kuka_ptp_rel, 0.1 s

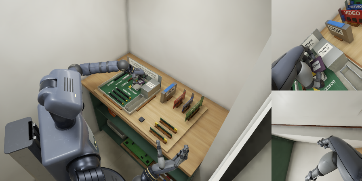R joints -20 4 1 140 114 -6 16, 422 -192 341, 44 58 68, 82 -56 -5, 96, tips 15 -12 123, 21 106 124, 4 106 125, -13 107 122, -28 104 102. L joints 25 69 -24 107 51 -64 38, 544 415 128, 6 -2 -100, -99 -15 -6, 27, tips 17 -18 107, 16 -77 108, 7 -45 63, -10 -43 56, -22 -42 51. Torso joints 683. Base. Camera 140 -502 1088, 26 64 -72, 92 -39 -2

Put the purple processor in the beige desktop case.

L: PTP_REL {A1 -1.87, A2 0.47, A3 0.76, A4 -1.82, A5 -1.90, A6 1.39, A7 3.30}
L: GRIP(12.1)
